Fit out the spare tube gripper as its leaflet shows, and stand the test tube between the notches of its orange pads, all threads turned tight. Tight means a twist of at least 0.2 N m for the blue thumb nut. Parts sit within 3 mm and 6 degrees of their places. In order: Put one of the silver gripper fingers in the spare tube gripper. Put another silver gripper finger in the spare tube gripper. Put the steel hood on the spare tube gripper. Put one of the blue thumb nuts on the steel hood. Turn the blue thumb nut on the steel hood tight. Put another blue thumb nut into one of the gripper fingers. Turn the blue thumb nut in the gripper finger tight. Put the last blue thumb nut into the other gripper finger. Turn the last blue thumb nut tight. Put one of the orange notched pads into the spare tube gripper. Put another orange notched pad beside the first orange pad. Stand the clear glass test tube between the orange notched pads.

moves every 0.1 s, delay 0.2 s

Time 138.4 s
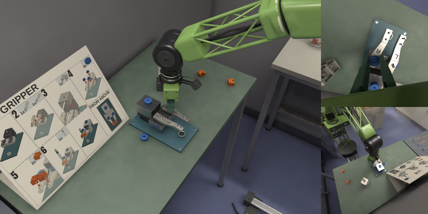C547 R505693429500600500490500401025e602579390

R500500500500542500500
R500500500500542500500
R500500500500542500500
R500500500500542500500
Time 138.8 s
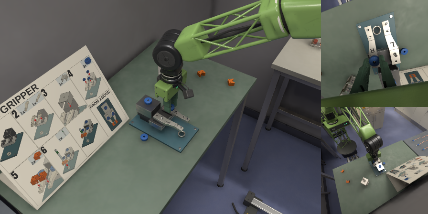C547 R505693429500600500434500425025e602579390

R500500500500542500500
R500500500500542500500
R500500500500543500500
R500500500500543500500
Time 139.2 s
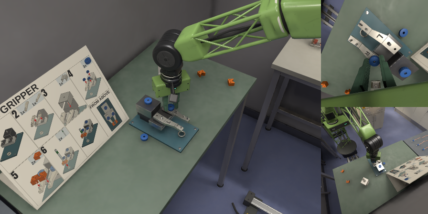C547 R505693429500600500405500470025e602579390

R500500500500543500500
R500500500500543500500
R500500500500543500500
R500500500500543500500
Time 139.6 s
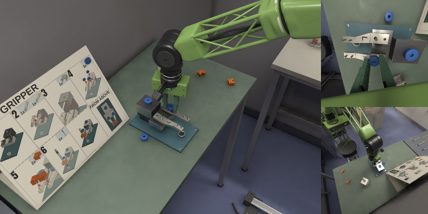C547 R505693429500600500407500538025e602579390

R500500500500540500500
R500500500500526500500
hold
hold
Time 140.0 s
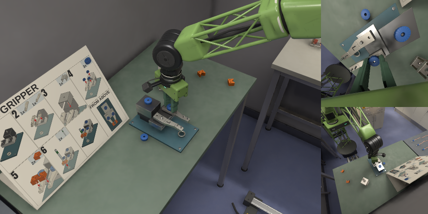C547 R505693429500600500445500584025e602579390

hold
R500500500500501500512
hold
hold
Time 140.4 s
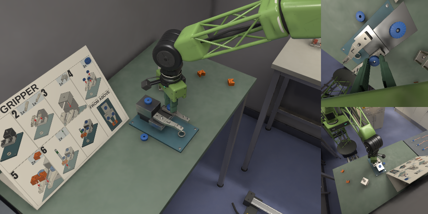C547 R505693429500600500452500588025e602579390

hold
hold
hold
R499492500500493500500
R499484499500484500500
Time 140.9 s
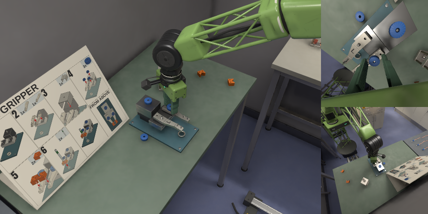C547 R505693429500600500453500588037e602579390

R497482497500473501500
R494487496500464501500
R491491495500459500500
R490493493500458500500
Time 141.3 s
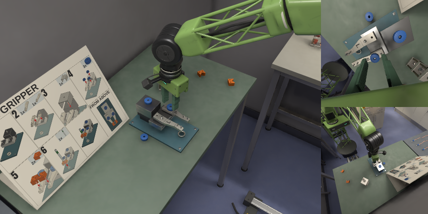C547 R504687428500600500430500571037e603578390

R489495492500458500500
R489496492500458500500
R489498491500458500500
R488499491500458500500
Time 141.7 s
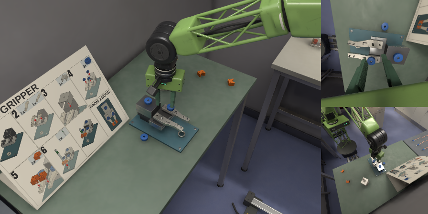C547 R500684425500600500401500517037e601579388

R488500491500458500500
R488501492500458500500
R489500492500458500500
R488500492500458500500
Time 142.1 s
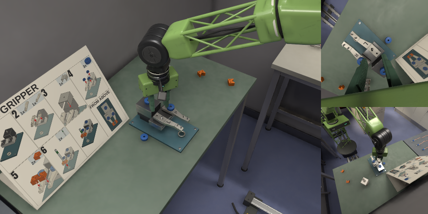C547 R495684421500600500410500456037e598582386

R488502491500458500500
R488503491500458500500
R489504491500458500500
R489505492500459500500
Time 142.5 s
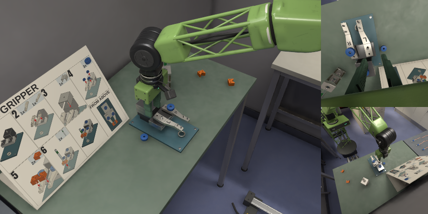C547 R490684418500600500453500412037e595586384

R490506493500459500500
R490508494500458500500
R492510494500458501500
R493512495500459501500
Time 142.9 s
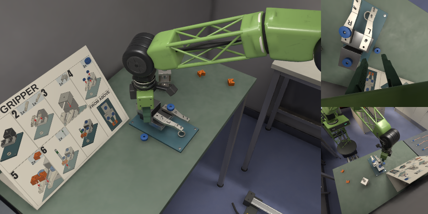C547 R485687415501600500512500401037e592591382

R495512496500459500500
R496515497500460500500
R498520498500468500500
R500525500500478500500
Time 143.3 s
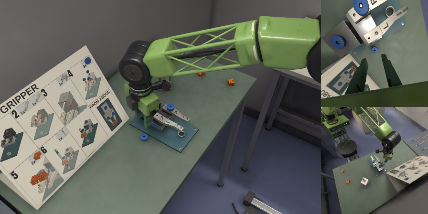C547 R483691413500600500561500421037e589595381

R500529500500488500500
R500526500
R500516500
R500506500
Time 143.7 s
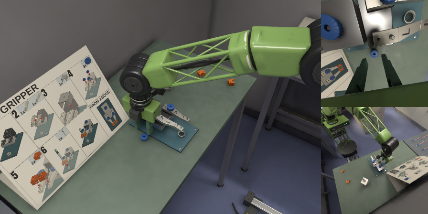C547 R482702413500600500585500448037e587599381

hold
hold
R500507500
R500513500
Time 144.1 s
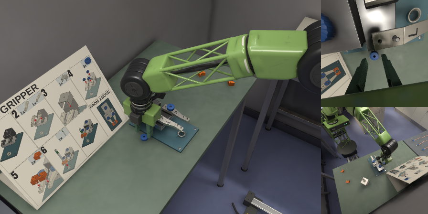C547 R482705413500600500585500448037e586601382

R499516500
R500514500
R500510500
R500506500
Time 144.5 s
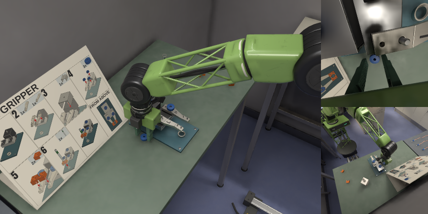C547 R482710413500600500585500447037e585603382

R500503500
R500501500500500500463
hold
hold
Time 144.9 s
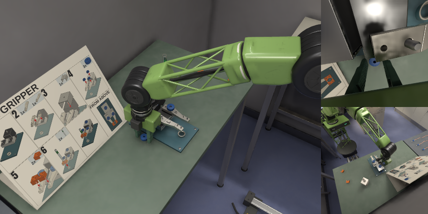C547 R482712413500600500585500447037e584605382

hold
hold
hold
hold
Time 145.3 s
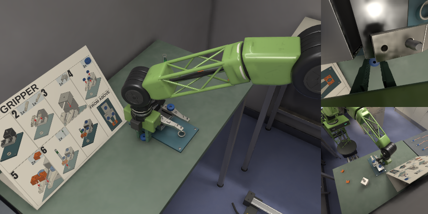C547 R482712413500600500585500447025e584605382

hold
R500488500
R500474500500498500500
R501462500500492500500
R501460500500485500500
R504461501500475500500
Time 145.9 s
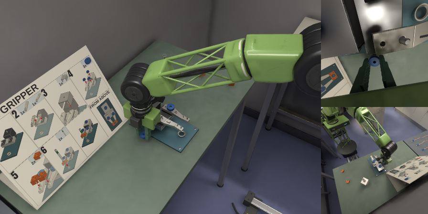C547 R482707413500600500586500448025e585602382

R508465503500466500500
R515471506500463500500
R521478508500463500500
R526486510500464500500
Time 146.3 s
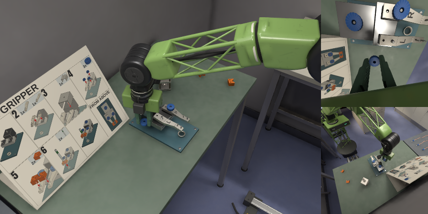C547 R483693413500600500597500474025e590594381

R528496511500465499500
R522506509500471499500
R512512505500479500500
R505510502500489500500
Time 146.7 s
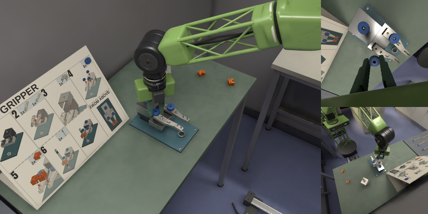C547 R493685416500600500596500528025e597582383

hold
R500500500
R499500499500500500500
R500501500
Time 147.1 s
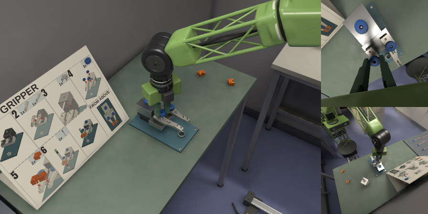C547 R498688418500600500586500551025e599581384

R500502500
R500504500
R500506499
R500506500
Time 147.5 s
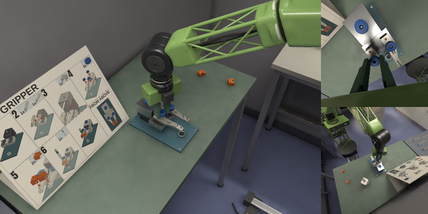C547 R498689418500600500586500552025e599581384

R500506500
R500506500
R500504500
hold
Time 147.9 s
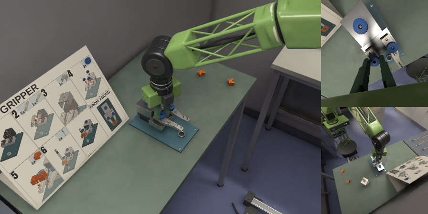C547 R497691418500600500586500551025e598582384

hold
R500501500500500500510
hold
hold
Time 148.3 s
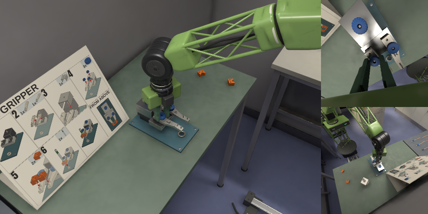C547 R498692418500600500586500551025e598582384

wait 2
R499499500
R500498500500500500465
R500499500
hold
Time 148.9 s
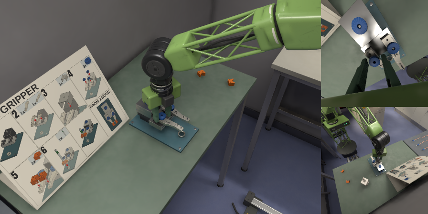C547 R497692418500600500586500551035e598582384

hold
hold
hold
hold
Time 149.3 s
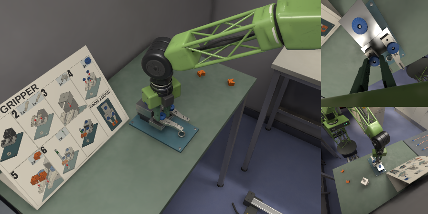C547 R498692418500600500586500551025e598582384

R500501500
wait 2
R500501500500508500500
R500501500500517500500
R500501500500528500500
R500501500500537500500
R500501500500542500500
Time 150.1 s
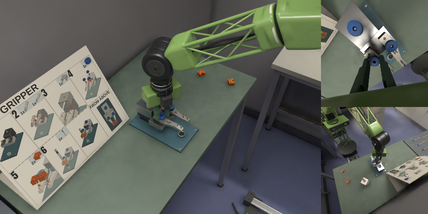C547 R498692418500600500593500536025e598582384

R500501500500542500500
R500501500500542500500
R500501500500542500500
R500501500500541500500
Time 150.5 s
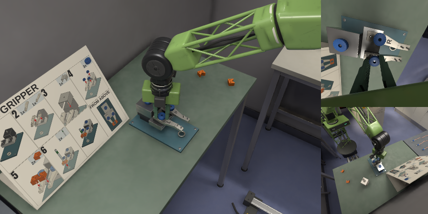C547 R498692418500600500597500477025e598582384

R500501500500541500500
R500501500500542500500
R500501500500542500500
R500501500500542500500
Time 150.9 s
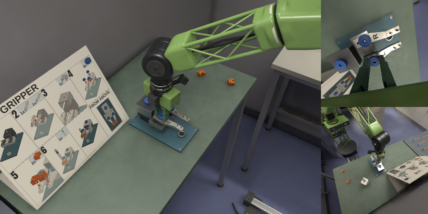C547 R498692418500600500566500425025e598582384

R500501500500542500500
R500501500500542500500
R500501500500541500500
R500501500500541500500
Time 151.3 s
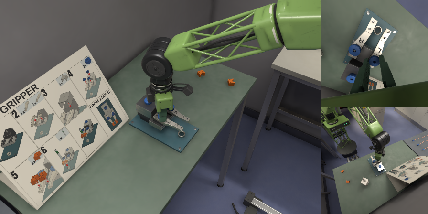C547 R498692418500600500510500401025e598582384

R500501500500542500500
R500501500500542500500
R500501500500542500500
R500501500500542500500
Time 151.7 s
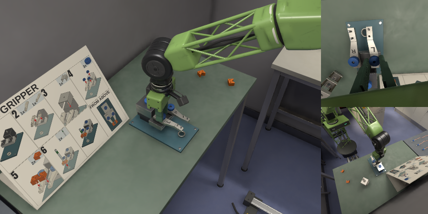C547 R498692418500600500451500413025e598582384

R500501500500542500500
R500501500500541500500
R500501500500541500500
R500501500500542500500
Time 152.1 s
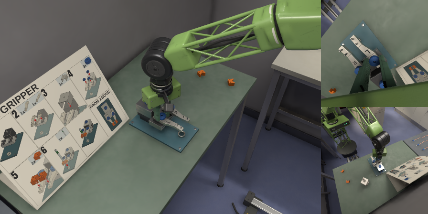C547 R498692418500600500409500458025e598582384

R500501500500542500500
R500501500500542500500
R500501500500542500500
R500501500500541500500
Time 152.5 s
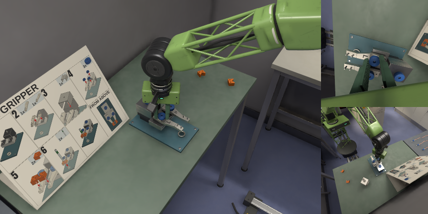C547 R498692418500600500402500518025e598582384

R500501500500541500500
R500501500500542500500
R500501500500542500500
R500501500500542500500
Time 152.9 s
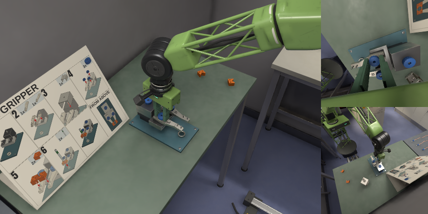C547 R498692418500600500430500571025e598582384

R500501500500542500500
R500501500500542500500
R500501500500539500510
R500500500500524500500
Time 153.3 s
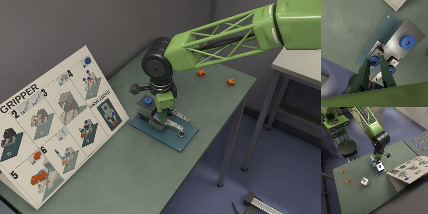C547 R498692418500600500484500599025e598582384

R499500500500509500500
hold
R500500500500498500500
R501500500500491500500
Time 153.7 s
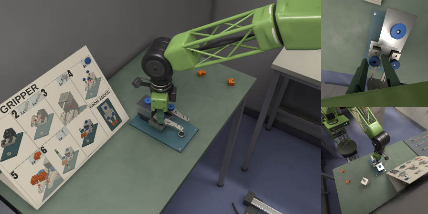C547 R497692418500600500514500599035e598582384

R500499500500483500500
R500500500500472500500
R500500500500464500500
R500500500500460500500
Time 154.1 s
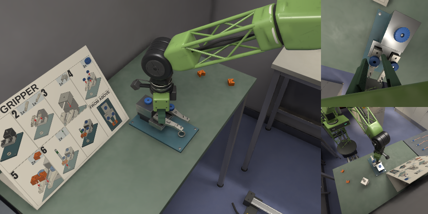C547 R497692418500600500496500600035e598582384

R500500500500459500500
R500500500500459500500
R500500500500459500500
R500500500500459500500
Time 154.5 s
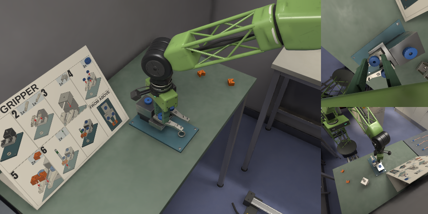C547 R497692418500600500441500581035e598582384

R500500500500459500500
R500500500500459500500
R500500500500459500500
R500500500500459500500
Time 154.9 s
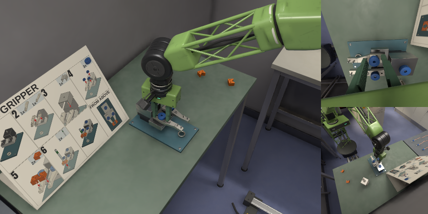C547 R497692418500600500408500540035e598582384

R500500500500459500500
R500500500500459500500
R500500500500459500500
R500500500500459500500
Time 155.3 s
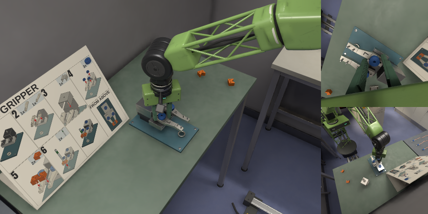C547 R497692418500600500402500480035e598582384

R500500500500459500500
R500500500500459500500
R500500500500459500500
R500500500500458500500
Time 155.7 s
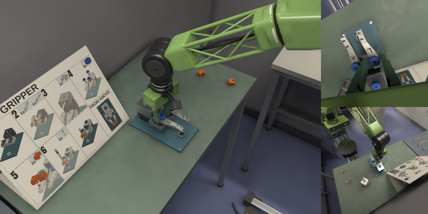C547 R498692418500600500431500428035e598582384

R500500500500458500500
R500500500500459500500
R500500500500459500500
R500500500500459500500
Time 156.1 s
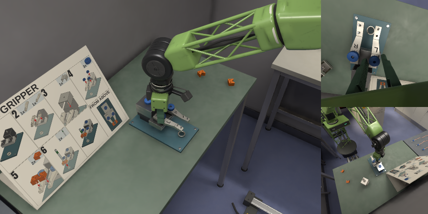C547 R498692418500600500493500400035e598582384

R500500500500459500500
R500500500500459500500
R500500500500459500500
R500500500500459500500
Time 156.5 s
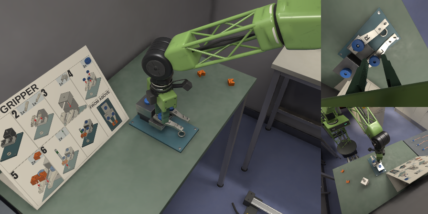C547 R498692418500600500551500414035e598582384

R500500500500459500500
R500500500500459500500
R500500500500459500500
R500500500501459500500
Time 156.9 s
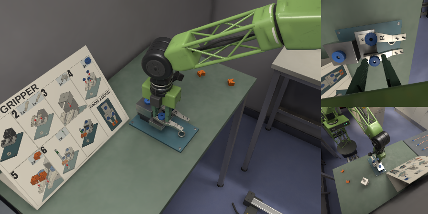C547 R498692418500600500591500459035e598582384

R500500500501459500500
R500500500500459500500
R500500500500459500500
R500500500500459500500
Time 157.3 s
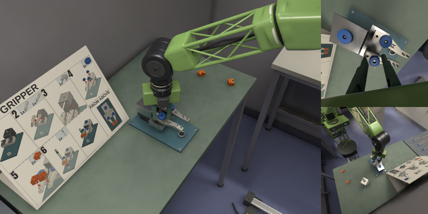C547 R498692418500600500598500518035e598582384

R500499499500459500500
R500500500500459500500
R500500500500464500500
R500500500500479500500
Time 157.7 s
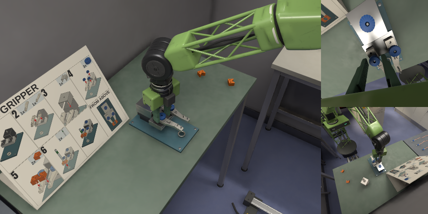C547 R498692418500600500570500571035e598582384

hold
hold
R500500500500500500465
hold
